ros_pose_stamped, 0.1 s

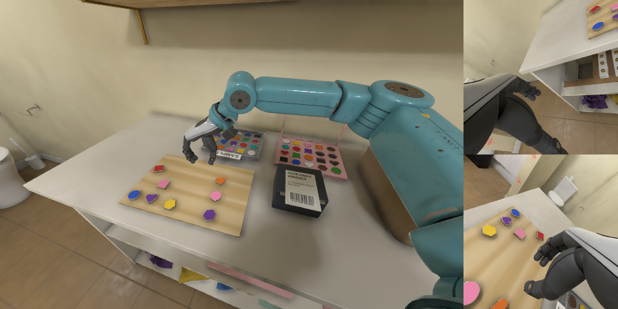R 571 -98 88, 0 1 -100, 64 77 1, 37, tips 15 20 124, 24 73 125, 7 73 126. L 418 363 84, 0 0 -100, -100 0 0, 96, tips 15 12 123, 21 -106 124, 4 -106 125. Base. Head -24 38. Camera 217 -35 380, 72 -32 -62, -41 -91 0
right_pose: {position: {x: 0.5709, y: -0.0979, z: 0.0882}, orientation: {x: 0.342, y: 0.940, z: 0.004, w: 0.001}}
right_gripper: {position: 0.0374}
right_thumb: {thumb_x: 0.0147, thumb_y: 0.0205, thumb_z: 0.1244}
right_index: {index_x: 0.0239, index_y: 0.0729, index_z: 0.1252}
right_middle: {middle_x: 0.0071, middle_y: 0.0729, middle_z: 0.1257}
left_pose: {position: {x: 0.4178, y: 0.3632, z: 0.0835}, orientation: {x: -0.707, y: 0.707, z: -0.001, w: 0.000}}
left_gripper: {position: 0.0960}
left_thumb: {thumb_x: 0.0151, thumb_y: 0.0119, thumb_z: 0.1231}
left_index: {index_x: 0.0212, index_y: -0.1056, index_z: 0.1243}
left_middle: {middle_x: 0.0041, middle_y: -0.1062, middle_z: 0.1253}
base: {forward: 0.0000, left: 0.0000, turn_left: 0.000}
head: {pan: -0.421, tilt: 0.665}

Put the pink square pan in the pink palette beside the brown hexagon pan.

right_pose: {position: {x: 0.5788, y: -0.0487, z: 0.0702}, orientation: {x: 0.338, y: 0.941, z: 0.008, w: 0.005}}
right_gripper: {position: 0.0373}
right_thumb: {thumb_x: 0.0149, thumb_y: 0.0200, thumb_z: 0.1244}
right_index: {index_x: 0.0238, index_y: 0.0724, index_z: 0.1251}
right_middle: {middle_x: 0.0071, middle_y: 0.0730, middle_z: 0.1257}
left_pose: {position: {x: 0.4178, y: 0.3632, z: 0.0836}, orientation: {x: -0.707, y: 0.707, z: -0.001, w: 0.000}}
base: {forward: 0.0000, left: 0.0001, turn_left: 0.000}
head: {pan: -0.418, tilt: 0.663}
